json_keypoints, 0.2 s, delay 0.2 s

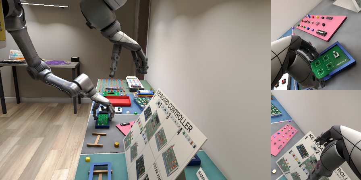R 622 -98 355, 5 3 -100, 91 41 6, 104, tips 9 -10 133, 25 112 135, 7 113 135, -11 113 131. L 526 212 23, 1 1 -100, -100 -1 -1, 65, tips 12 -10 134, 26 -91 135, 7 -92 135, -11 -43 71. Base. Camera 564 -753 480, 14 95 -28, 99 -13 6
{"right": {"points": [616.1, -101.5, 474.7, 565.9, -123.4, 351.3, 678.7, -73.2, 358.5], "thumb": [8.8, -10.0, 133.1], "index": [24.9, 112.2, 134.9], "middle": [6.5, 112.7, 135.3], "ring": [-11.4, 113.1, 131.3]}, "left": {"points": [525.0, 211.4, 143.5, 483.2, 211.9, 23.2, 568.4, 212.6, 23.8], "thumb": [11.9, -10.1, 134.0], "index": [26.1, -91.5, 134.9], "middle": [6.5, -91.5, 135.2], "ring": [-11.1, -43.2, 70.5]}, "base": [0.0, 0.0, 0.000]}

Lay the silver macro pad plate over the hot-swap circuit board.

{"right": {"points": [616.0, -101.5, 474.8, 565.8, -123.4, 351.4, 678.6, -73.2, 358.6]}, "left": {"points": [524.3, 211.2, 178.0, 483.4, 211.1, 57.4, 568.6, 211.8, 58.6], "thumb": [11.6, -9.9, 134.0], "index": [26.0, -91.7, 134.9], "middle": [6.5, -91.7, 135.2], "ring": [-11.1, -43.2, 70.8]}}
